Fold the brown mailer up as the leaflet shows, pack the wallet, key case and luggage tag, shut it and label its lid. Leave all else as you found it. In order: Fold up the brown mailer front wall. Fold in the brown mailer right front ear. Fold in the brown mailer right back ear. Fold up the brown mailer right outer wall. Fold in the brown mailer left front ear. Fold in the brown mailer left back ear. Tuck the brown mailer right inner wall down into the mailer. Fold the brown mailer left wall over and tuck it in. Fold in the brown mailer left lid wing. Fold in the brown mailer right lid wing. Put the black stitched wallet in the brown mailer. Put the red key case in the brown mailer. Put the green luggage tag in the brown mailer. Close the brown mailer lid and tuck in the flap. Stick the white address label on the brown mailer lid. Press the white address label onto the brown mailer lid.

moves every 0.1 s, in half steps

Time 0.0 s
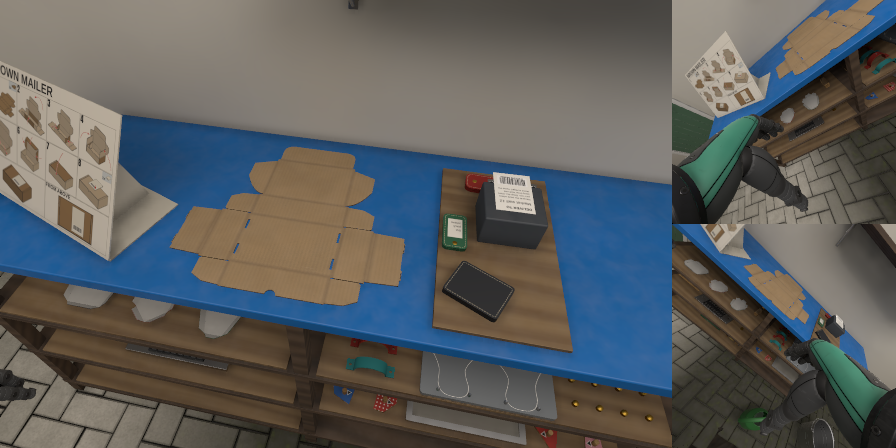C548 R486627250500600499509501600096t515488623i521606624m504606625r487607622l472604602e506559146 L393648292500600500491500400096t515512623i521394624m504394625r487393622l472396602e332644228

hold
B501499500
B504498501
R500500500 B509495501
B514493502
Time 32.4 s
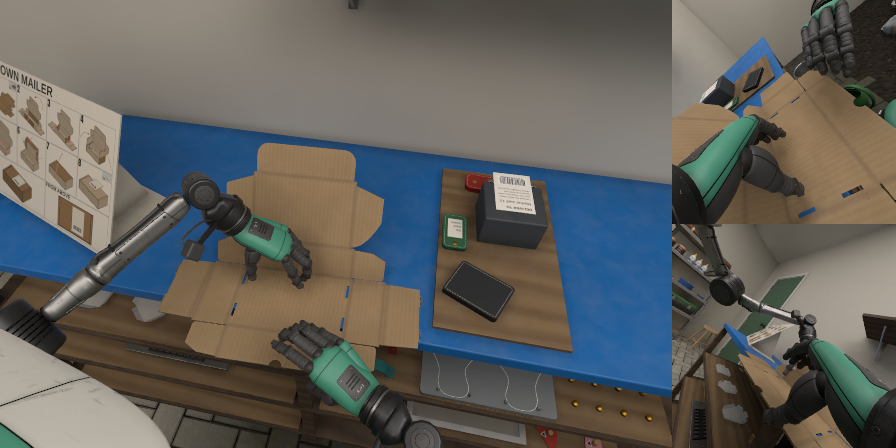C548 R483667325438561549452421538081t515500625i521597626m504596625r488595622l472597606e524668213 L471672368501600499401501515074t515494627i521406628m504403626r487400622l472400605e388640321

R452540520516500521500t500501500m499500500 L504552500t500501500i500494499m500501500
R470526522510500513500t500508500i500496500m500498500 L501530502t500496500i500499500m500502500
R489510509t499500500i500499500m500498500 L500524500t500507498i501494498m500499500
Rt500504500i500498500 Li500499499
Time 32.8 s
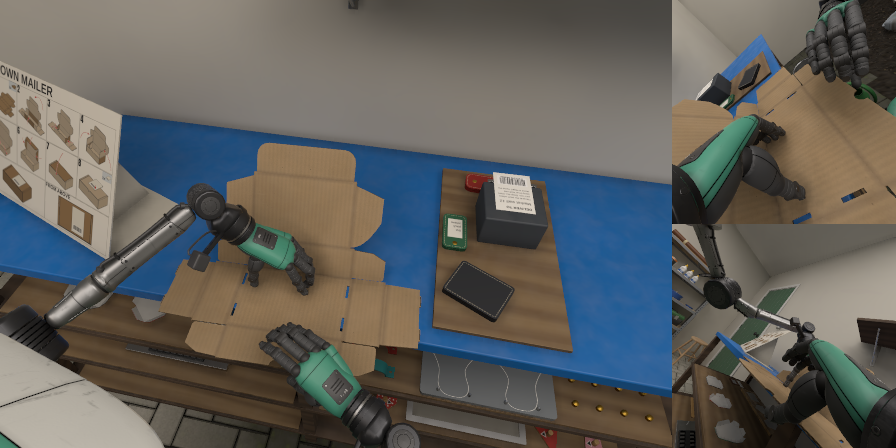C548 R477671328434553553459415533074t515504625i521593626m504594625r488594622l472594607e515671215 L472675368501600501401501515084t515502625i521402627m504403625r487400622l472400605e389642320

Rt500496500l501499501 L496524500t500501500i500497499m500499500
R502502504500500500500 Lt500494501i500500499m500500501
Rt500497500l500500501 Lt500494501m500499501
R499500503 L494524501t500497501i500498500m500499501
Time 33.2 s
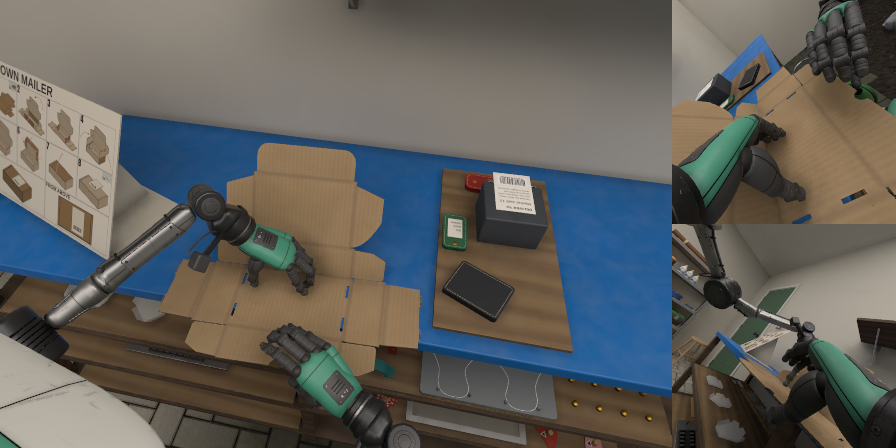C548 R478671328434553553459415533076t515501625i521592626m504593625r488594622l472594608e515671215 L472675368501600501401501515083t515502625i521404627m504403625r487400622l472400605e389642320

R496502515r500497500l500498501 L495526502t500498500i500497499m500499501
R491506535t500508500i500496500m500497500 L495532502t500499500
R491492544t500501500i500499500m500498500r500498500l500498501 Lt500498500
R496462530t500503500i501496500m500495500r500496500l500498501 L494534501t500499500
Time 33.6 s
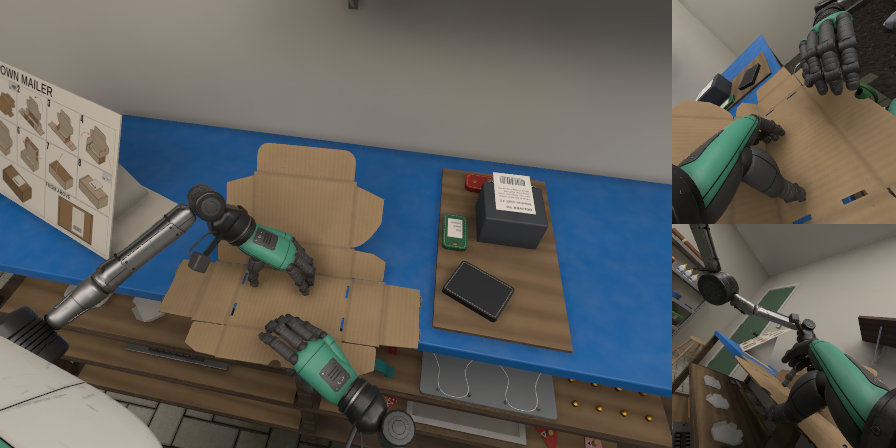C548 R476671333433553553459415533072t517503625i521590626m504591625r488591622l473591609e515672220 L472675368502600501401501515085t515503625i521402626m504404625r487400622l472400605e389642320

R503442521t500498500i501496500m500495500r500495500l500495501 Li500499500m500498501
R509440525t498500500i500496500m500495500r500495500l500496500 Lt499500500
R510450537i500496500m500495500r500495500l500497500
R512462545t496501500i500496500m500495500r500496500l499501499 Lt500501500i500499500
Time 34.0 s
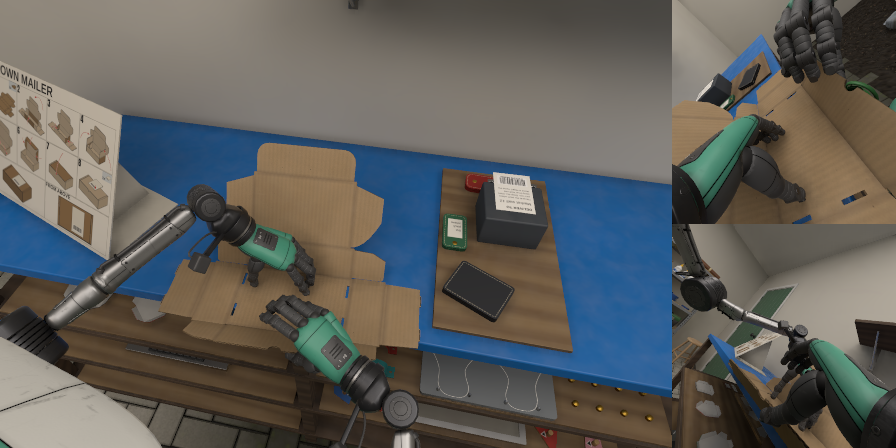C548 R477660337433553553459415533070t521499624i521585626m504584625r488584622l473583611e519672225 L472675368502600501401501514085t515503625i521401626m504404625r487400622l472400605e389642320

R512474551i500496500m500495500r500495500l499503498 Lm500497501
R514486555i500495500m500495500r500496500
R514498555t494502500i500495500m500495500r500495500l499498498
R513510553i500495500m500496500r500496500l499508498
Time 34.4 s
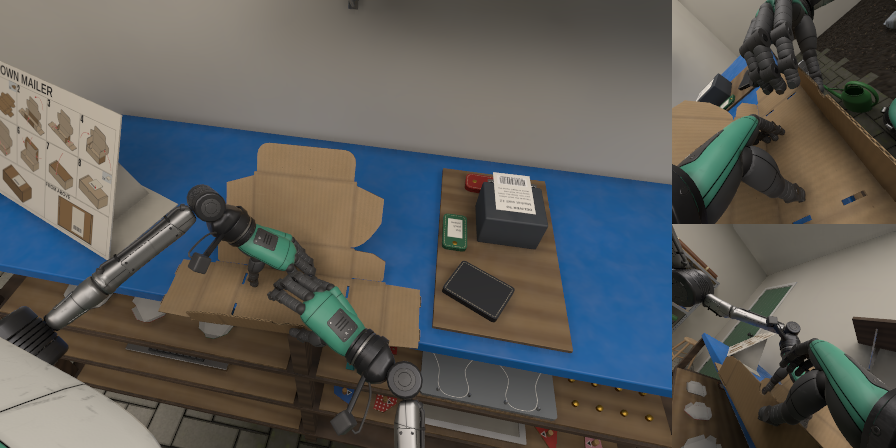C548 R479657346433553552459415533062t523501624i521579626m504578625r488579622l473581611e521673235 L472675368502600501401501514086t515503625i521400626m504404625r487400622l472400605e389642320

R512522547i500495500m500495500r500495500
R510528542t492507501i500497500m500499500r500496500l500504499
R509530535t493518500i500492499m500496499r500494500l501500500
R507528530t495532496i499484497m500492498l500499500
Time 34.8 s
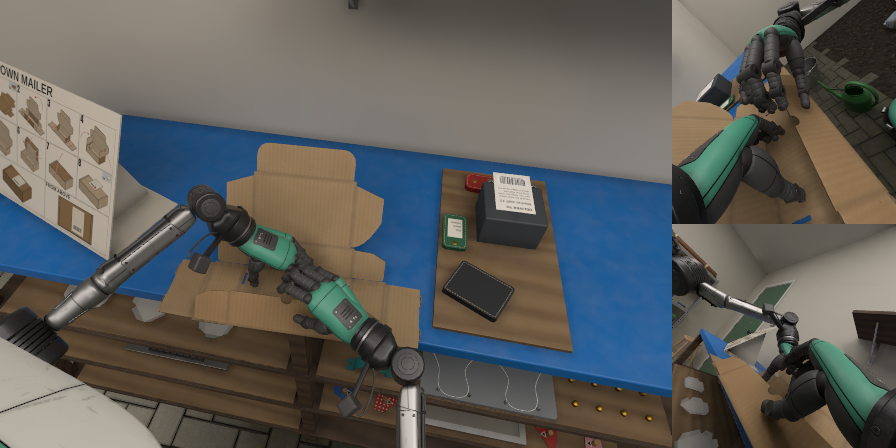C548 R481661352433553552459415534043t523514625i521571625m504574625r488572622l473589609e521673241 L472675368502600501401501514086t515503625i521400626m504404625r487400622l472400605e389643320

R505522522t495532494i499484496m500490498r500496500l500499500 Lt500501500
R504518514t497535487i499480494m500486497
Rt498520492i500489497m500491498l500498500
Rt494479506i501513504m500505502l500485500
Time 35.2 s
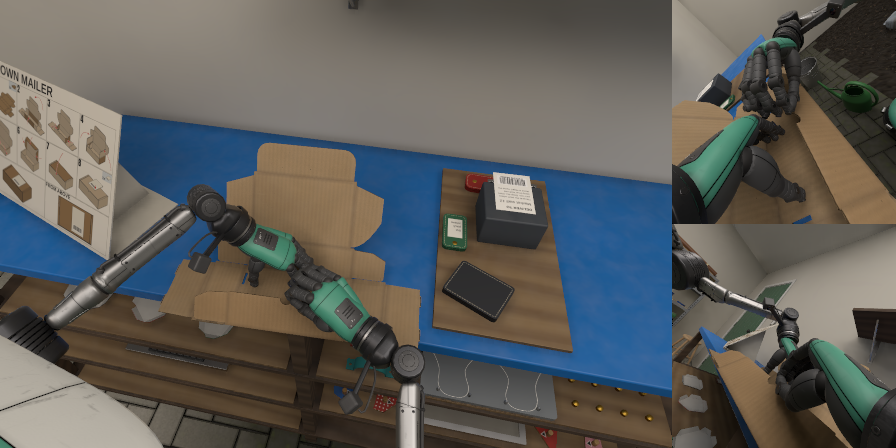C548 R481664354433553553459415533000t520546617i520556622m504560622r488569622l473587609e520673243 L472675368502600501401501514086t515503625i521400626m504404625r487400622l472400605e389642320

R501504506t495478508l500485500 Lt500500499
Rt496478507 Lt500499500m500497501
Rt497483504i500504501
Rt496482503 Lt500500501
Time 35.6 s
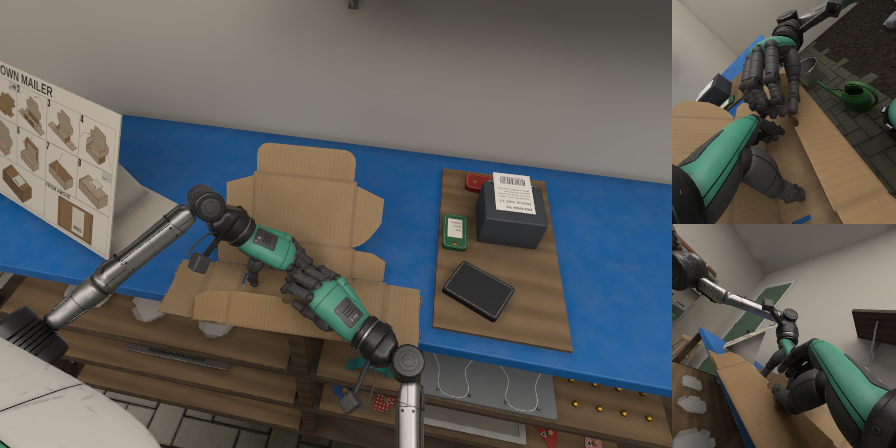C548 R481663354433552553459415532019t518534622i521569625m504569625r488569622l473572609e520673243 L472675368502600501401501514086t515503625i521400626m504404625r487400622l472400605e389642320

Rt496481503 Lt500501500
Rt495480503
R499502494t495479503 Lt500497500i500502500m500498501
R498488470t494478502 Lt500495501m500499501
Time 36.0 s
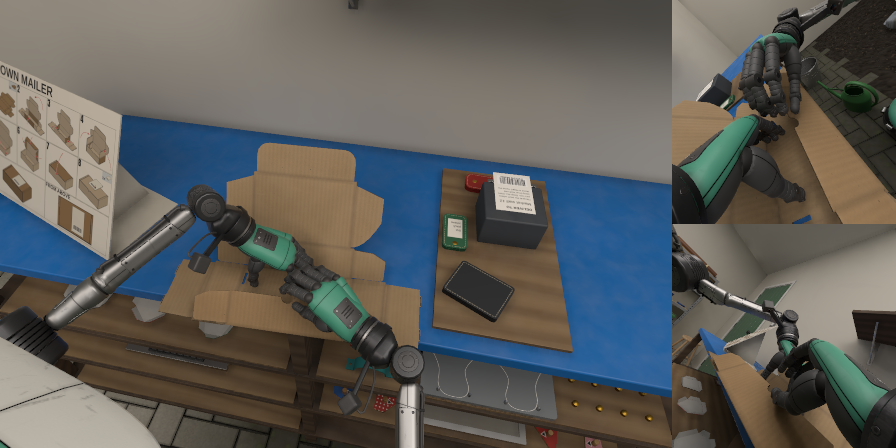C548 R481662353433552553459415532028t516526625i521569626m504569625r488569622l473572609e520673242 L472675368502600501401501514085t515503625i521401626m504404625r487400622l472400605e389642320

R496482451t495480501 Lt500497501
R493486440 Lt500498500m500498501
R491500441t497495500 Lt500499500i500499500
R491510445t499501500 Lt500500499
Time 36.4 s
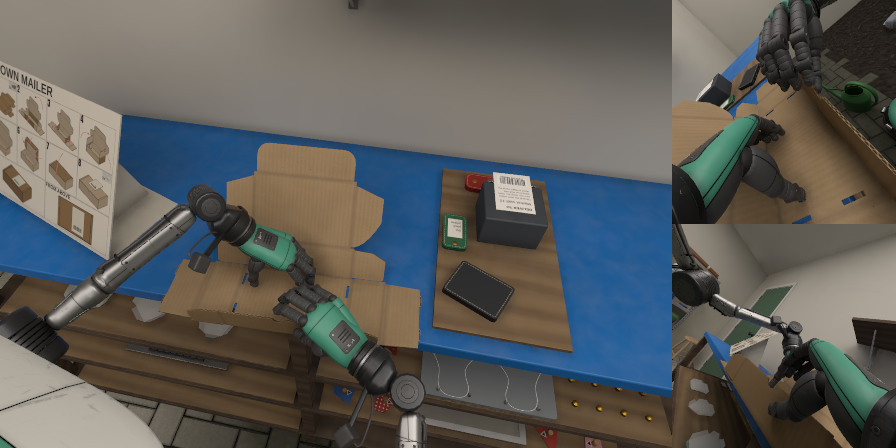C548 R480660341434553553459415533044t511510625i521569626m504569625r488569622l473572609e520673231 L472675368502600501401501515085t515503625i521401626m504404625r487400622l472400605e389642320

R502514446t502506500i500494500m500496501r500495500l500495500 Lm500497501
R521516440t503508499m500496500 Lt500501500i500499500
R537514435t503510499i500494500m500495500r500495500l500495500
R542512433t502508500i500494500m500495500r500495500l500495500
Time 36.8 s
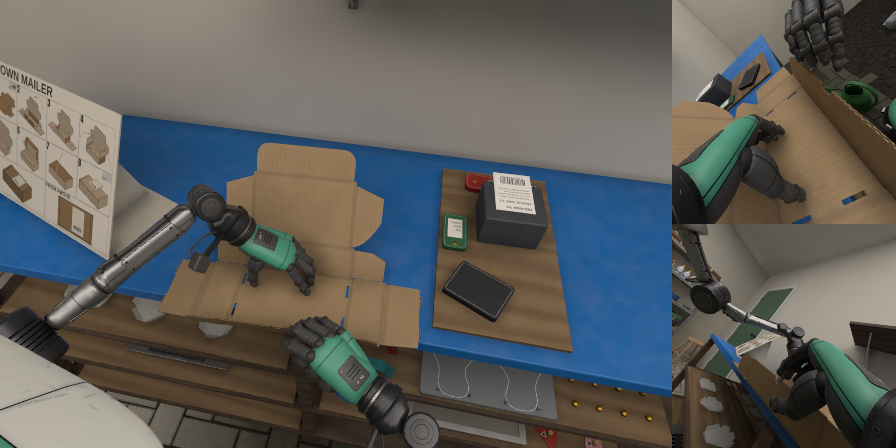C548 R484662328434553553459415533028t514520624i521563626m504564625r488564622l472566609e519671218 L472675368502600501401501515086t515503625i521400626m504404625r487400622l472400605e389642320

R545512444t501507500i500494500m500495500r500495500l500494500 Li500501500
R549518463t500506500i500494500m500495500r500495500l500494500
R554520478t500507500i500493500m500495500r500495500l500494500
R554522484t500506500i500493500m500495500r500495500l500494500
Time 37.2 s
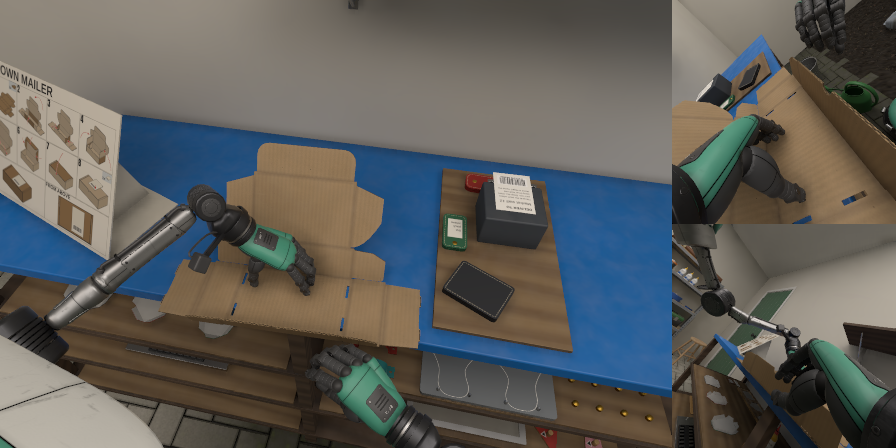C548 R494665319434553553459415533013t515528625i521555626m504558626r488557622l472558610e519668210 L472675368502600501401501515086t515503625i521401626m504404625r487400622l472400605e389642320

R555522491495496494500t500506500m500495500r500495500l500494500 Lt500501500
R555522501489490485500t500506500m500495500r500495500
R556522512483486477500t500506500i500498499m500495500r500496500
R555522515480486474500t500506500
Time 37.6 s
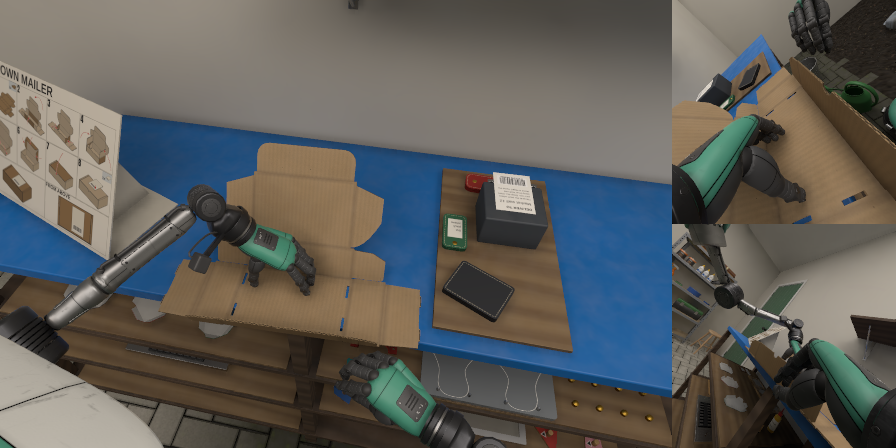C548 R505670319437564544447423536001t515535625i521550625m504551626r488552622l472554610e527666212 L472675368502600501401501515086t515503625i521401626m504404625r487400622l472400605e389642320

R543518513483490477500t500507500
R523510507t500506499
Rt500505498i500498499m500499499
Rt502517493i499491496m500496497
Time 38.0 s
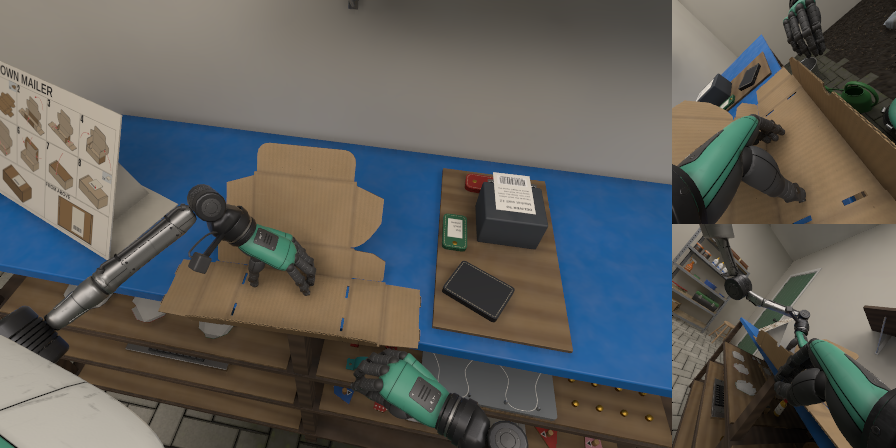C548 R509672319441571539440429538000t515540624i521551625m504550625r488551622l472553610e535663215 L472675368502600501401501515086t515503625i521401626m504405625r487400622l472400605e389642320

Rt502522491i499488495m500494497
Rt502512496i499493498m500498499
Rt501501500i500497500m500500501
R501502506i500497499
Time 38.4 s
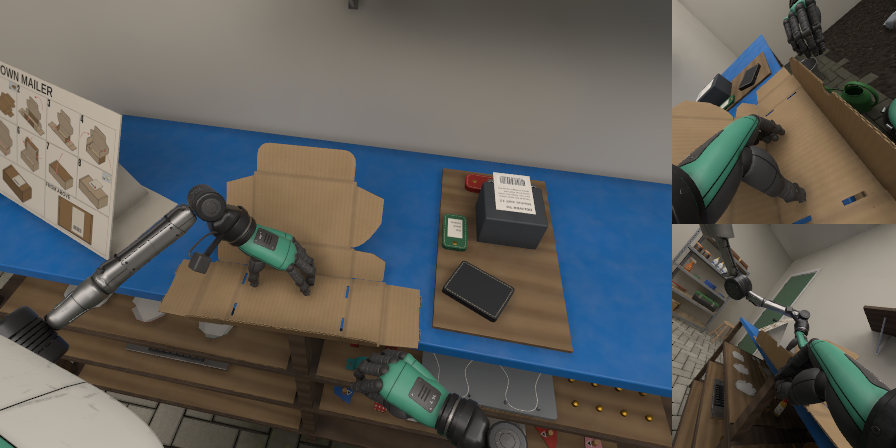C548 R509672319441571539440429538000t515541624i521551626m504549625r488551622l472553610e535663215 L472675368502600501401501515086t515503625i521401626m504404625r487400622l472400605e389642320

R500502509i500497499
hold
Rt500503499i500501500
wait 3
Ri500501500
hold
hold
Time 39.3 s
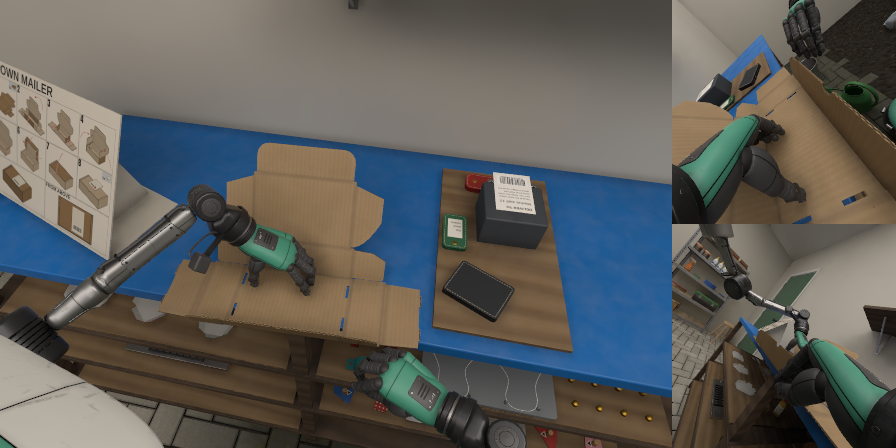C548 R509672320441570539441429538000t514539624i521548625m504549625r488551622l472553610e535663216 L472675368502600501401501515086t515503625i521401626m504404625r487400622l472400605e389642320

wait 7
Rt501503498
hold
hold
R500502504t501504499
R501506513
R502508530498498501500e516500526
R507504563498488501500
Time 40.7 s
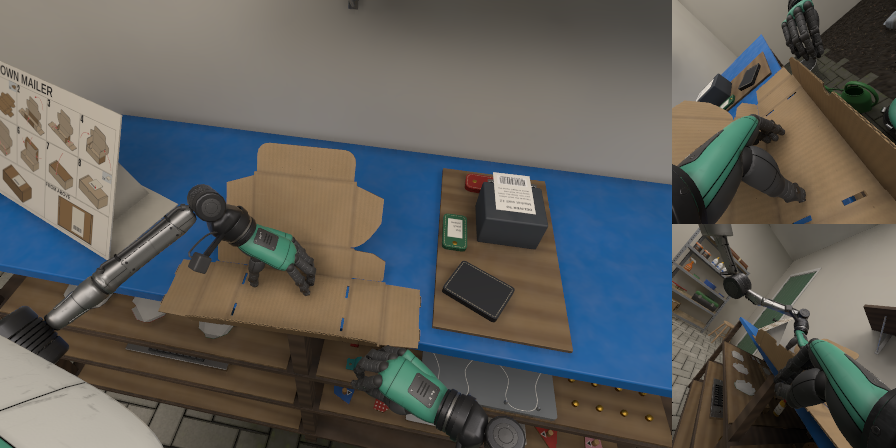C548 R509672321441570539441429538000t514539624i521548625m504549625r488551622l472553610e536664218 L472675368502600501401501515086t515503625i521401626m504404625r487400622l472400605e389642320

R509500593500478500500
R506496609499472498500
R494496608499472498500
R464492591499478498500
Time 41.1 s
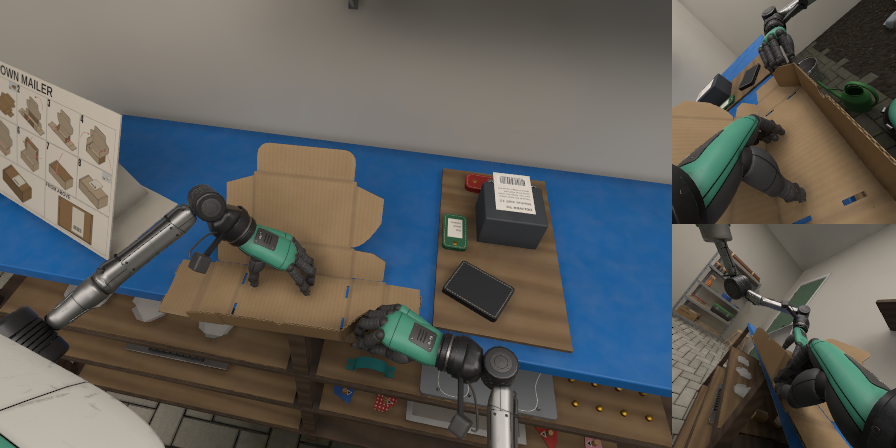C548 R510672340435571527435429527000t514539624i521548625m504549625r488550622l472553609e542663244 L472675368502600501401501515086t515503625i521401626m504405625r487400622l472400605e389643320

R434490567500486500500i501502500
R414494537500494500500t500504499m500501500
R413498517
R441502505
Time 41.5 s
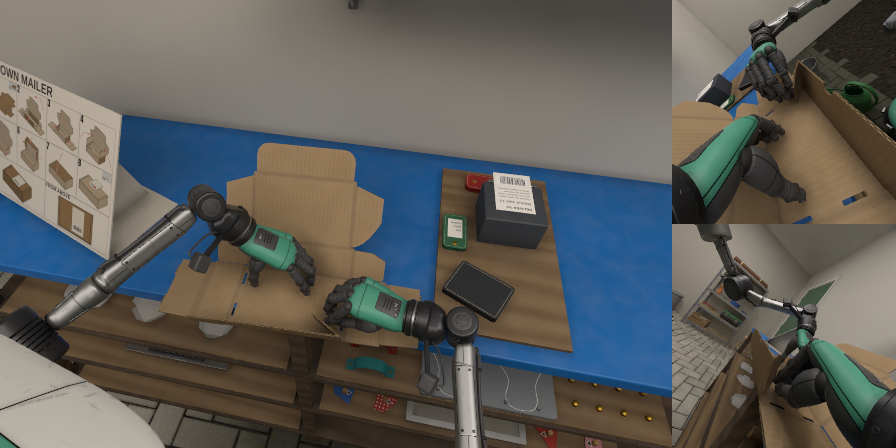C548 R497671349433571522433429522000t514539624i522547625m504549625r488551622l472553609e538664255 L472675368502600501401501515086t515504625i521401626m504405625r487400622l472400605e389642320

hold
hold
R509502505
R539502509500508500500
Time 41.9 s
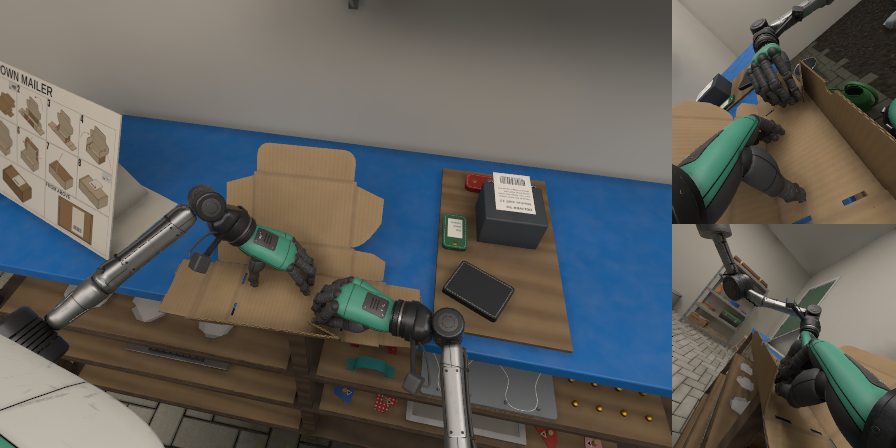C548 R492671349433570523433429523000t514539624i522548625m504549625r488551622l472553609e537664255 L472675368502600501401501515086t515503625i521401626m504404625r487400622l472400605e389643320

R576502512500514500500
R599504510501520502500
R603504508501520502500
R601504509499520503500
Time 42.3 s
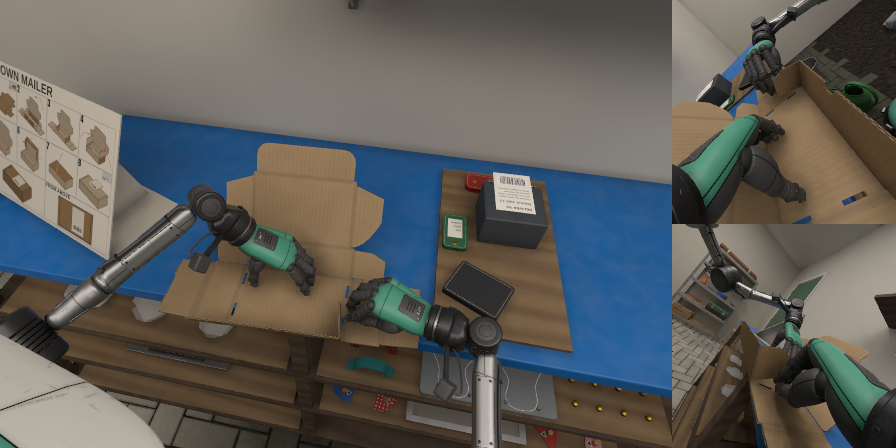C548 R509671350436570531437428530000t514539624i522548625m504549625r488551622l472553609e540663252 L472675368502600501401501515086t515503625i521401626m504404625r487400622l472400605e389643320

R595502521500520500500
R574504548500520500500e515484524
R552506575500520500500e507482550
R534508594501520502500
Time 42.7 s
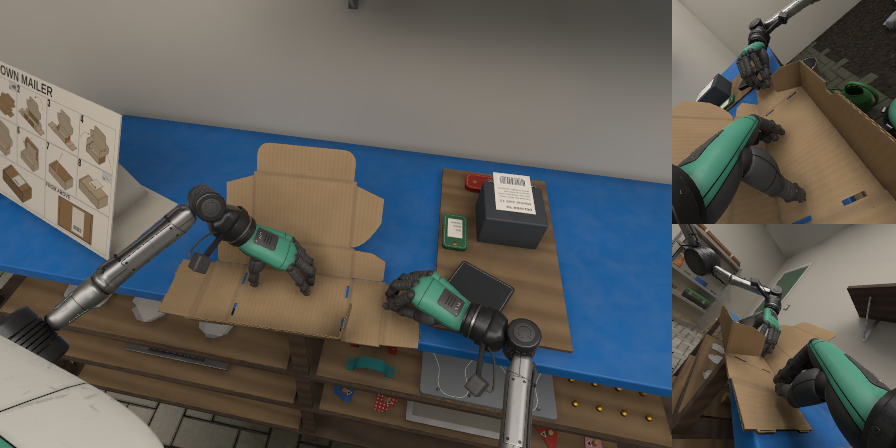C548 R525671358440569540442428538000t514539624i522548625m504549625r488551622l472553609e543660256 L472675368502600501401501514086t515503625i521401626m504404625r487400622l472400605e389643320

R522508602501520502500
R518508604500522500500
R510506599500518500500
R476508577501498502500
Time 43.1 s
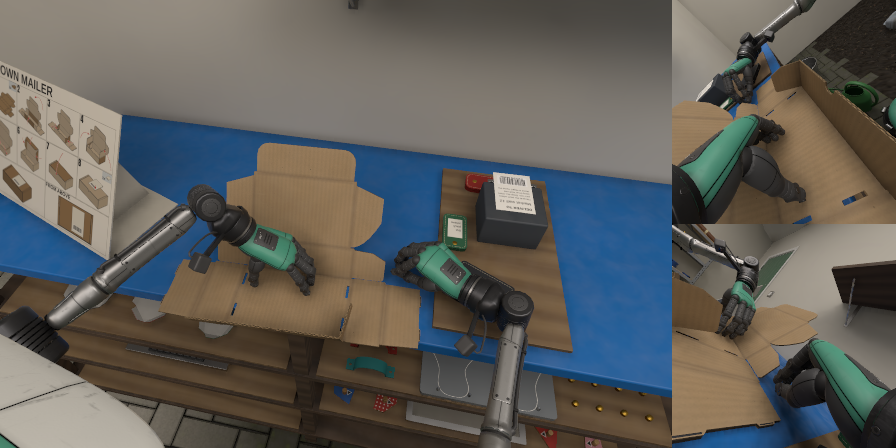C548 R530672376444568547448427544000t513539624i522548625m504549625r488551622l472553609e540655271 L472675368502600501401501515086t515503625i521401626m504404625r487400622l472400605e389643320

R441508549503478501500
R439504506499470498500
R463498471498476495500
R480494450495480494500
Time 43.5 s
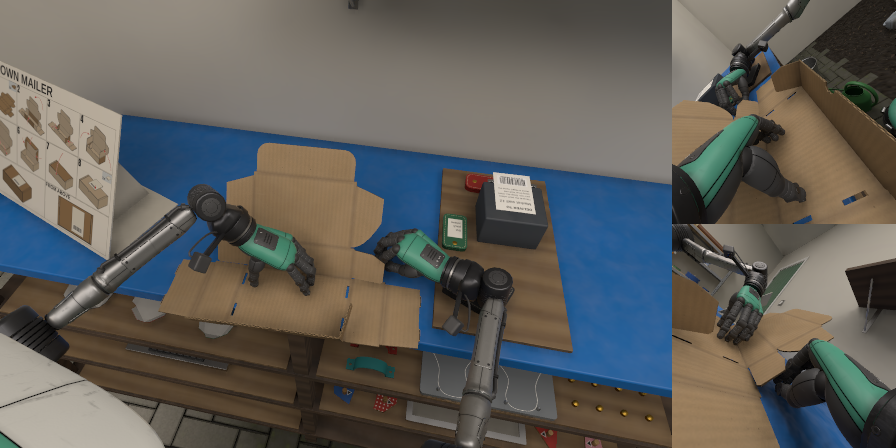C548 R520672380438568539442427536000t513539624i522548625m504549625r488551622l472553609e537651280 L472675368502600501401501515086t515503625i521401626m504404625r487400622l472400605e389642320

R484494450495482494500
R488496468497486497500
hold
hold
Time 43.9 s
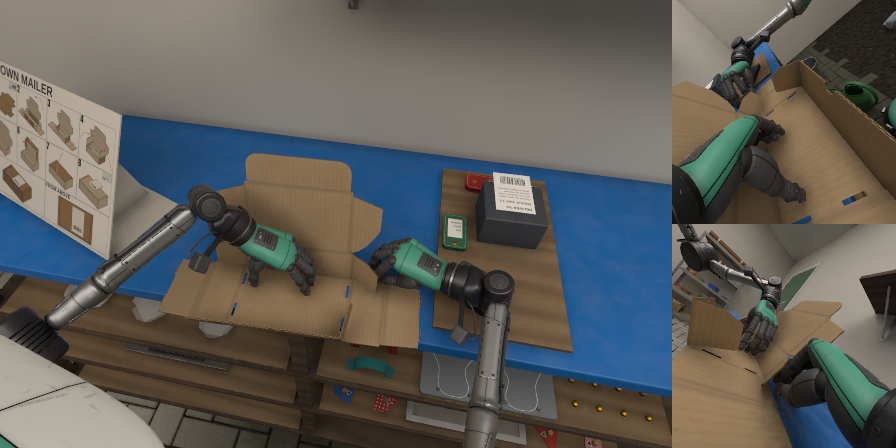C548 R518671373437571532437429532000t513539624i522548625m504549625r488551622l472553609e539653276 L472675368502600501401501515086t515503625i521401626m504404625r487400622l472400605e389643320

R500504504500500500500
hold
R491500489500494500500
R471496460500482500500e508510474
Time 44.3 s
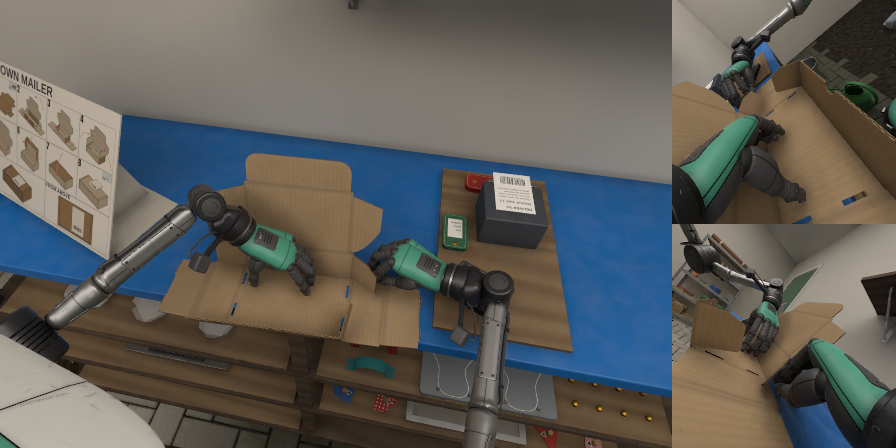C548 R517671372436571531436429531000t513539624i522548625m504549625r488551622l472553609e539654275 L472675368502600501401501515086t515504625i521401626m504405625r487400622l472400605e389643320

R450494448500474500500
R430494461500470500500
R419496491498470501500
R414500515498472501500
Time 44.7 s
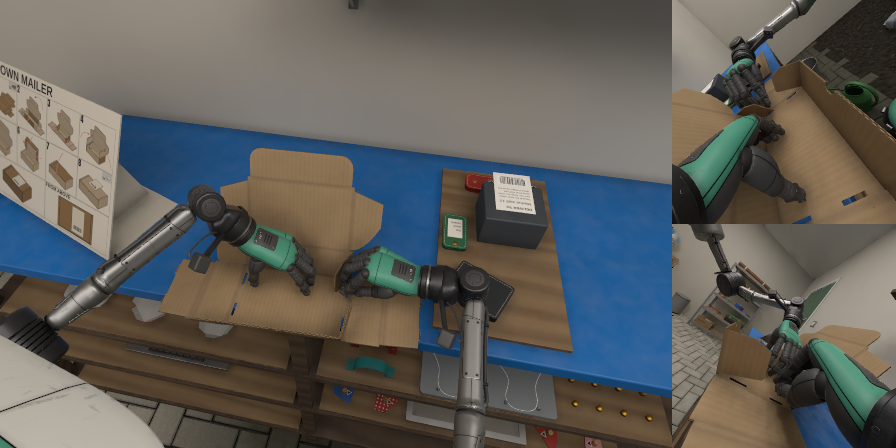C548 R502669364431571517431429517000t513539624i522548625m504549625r488550621l472553609e537655274 L472675368502600501401501514086t515504625i521401626m504405625r487400622l472400605e389643320

R428502530500476500500
R451502537500478500500
R476502530499482498500
R491502519
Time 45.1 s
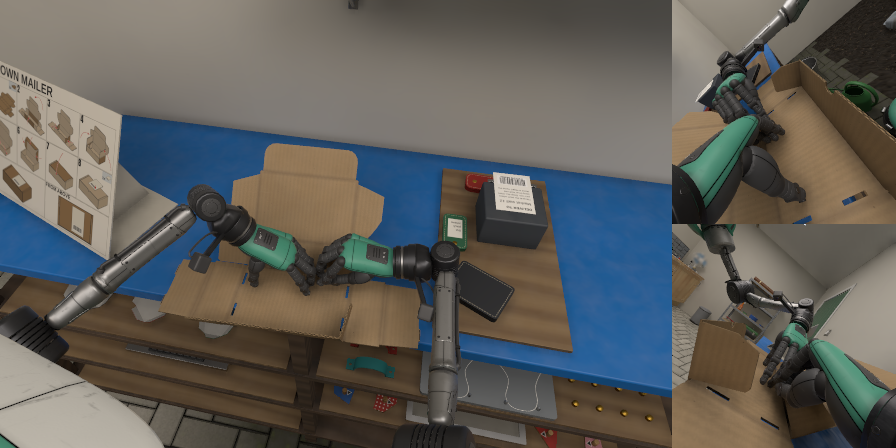C548 R494669368430570508430429507000t513539624i522548625m504549625r488551622l473553609e531649286 L472675368502600501401501515086t515503625i521401626m504404625r487400622l472400605e389643320

R499504507
hold
R513500490
R536496468
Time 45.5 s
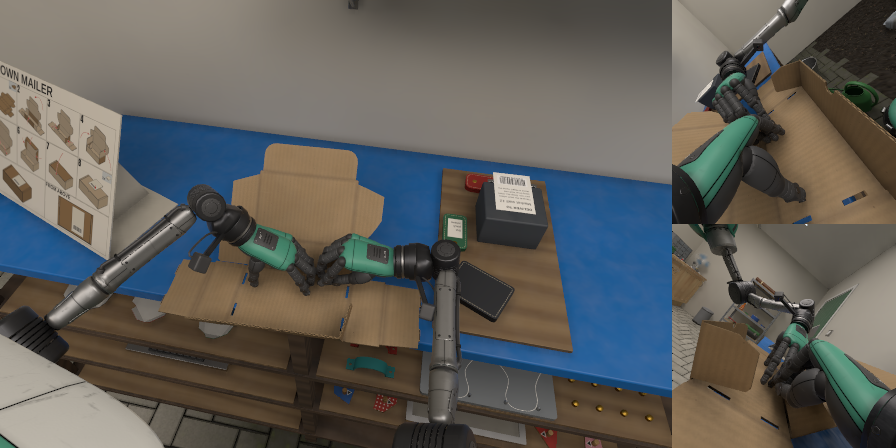C548 R495669367430571507429430506000t513539624i522548625m504549625r488551622l473553609e531649287 L472675368502600501401501515086t515503625i521401626m504404625r487400622l472400605e389643320

R554494458t501502499i501505501
R553492467t501499499i501507501m500503500r499503500l500503500
R545490478499504503500t500496500i501511502m500507500r500506500l500505500
R542492481499510503500t500492500i501513501m500510500r500508500l500506500
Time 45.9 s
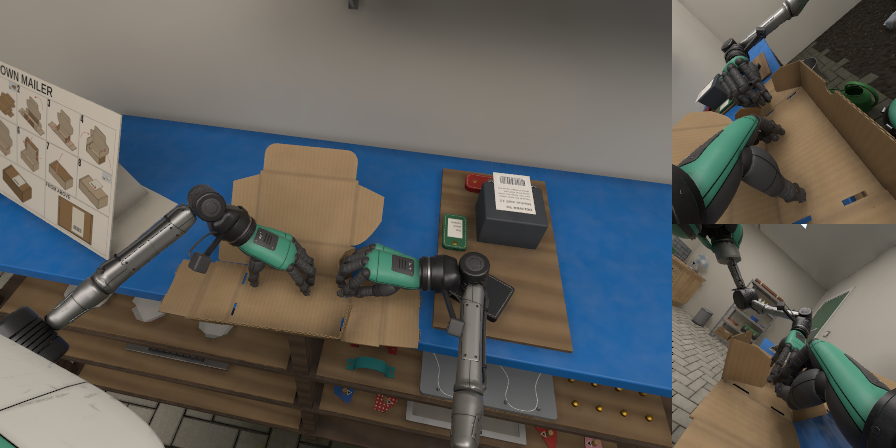C548 R505666360430571509430429508001t514537623i522553626m504554625r488555622l473557609e537652279 L472675368502600501401501515086t515503625i521401626m504404625r487400622l472400605e389643320

R540496477499518503500t500495500i500511501m500506500r500505500l500505500
R539496476501528502500t501494501i499511500m500507501r500507500l500507500
R538498472502536504500t501497501i499504499e526534407
R536500468502540504500t501495501i499504499m500506500r500506500l500506500
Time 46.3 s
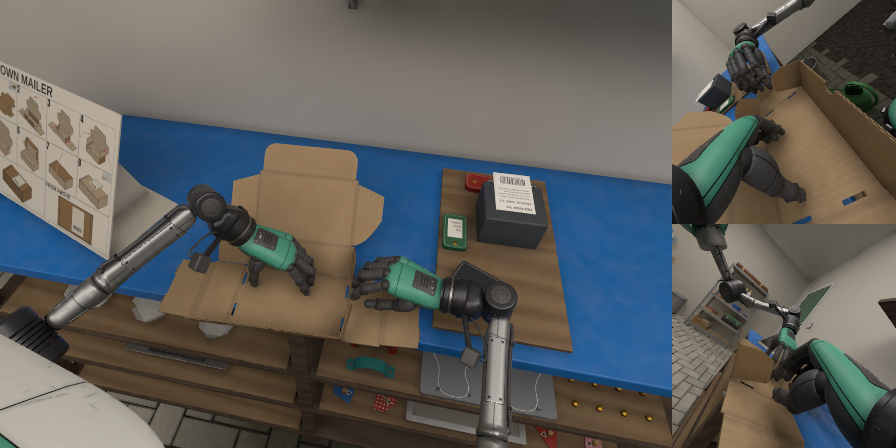C548 R513665355432569524434428521018t514530624i521564626m504562626r488563622l473565609e542657266 L472675368502600501401501515086t515503625i521401626m504404625r487400622l472400605e389643320

R533502465500540504500r500504500l500504500
R528502465502540504500t500495500i500504500m500505500r500505500l500505500
R523504463502540505500t500497500
R514506458502540505500t500496500i500504500m500505500r500505500l500505500
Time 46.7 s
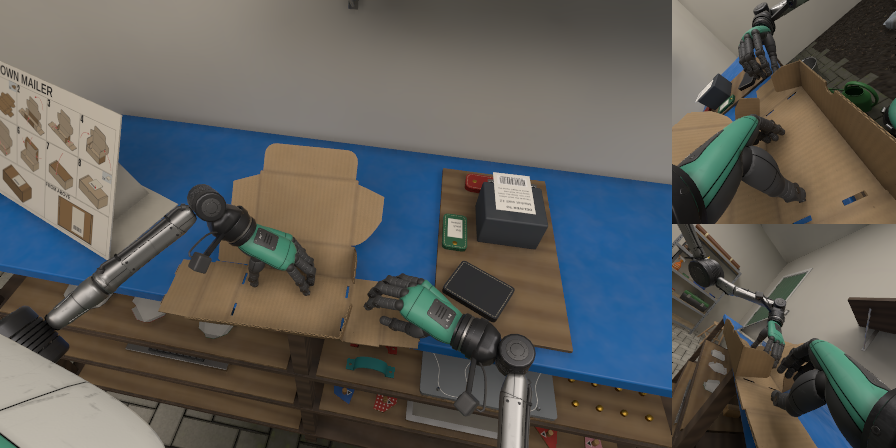C548 R518665347440567543444426537027t515526625i521568626m504568626r488568622l473570609e542663245 L472675368502600501401501515086t515503625i521401626m504404625r487400622l472400605e389643320

R504508456502538504500
R494510457502538504500t500495500i500505500m500505500r500505500l500505500
R486512458502538504500m500503500r500503500
R483512457502540504500t501494500i500505500m500505500r500505500l500505500
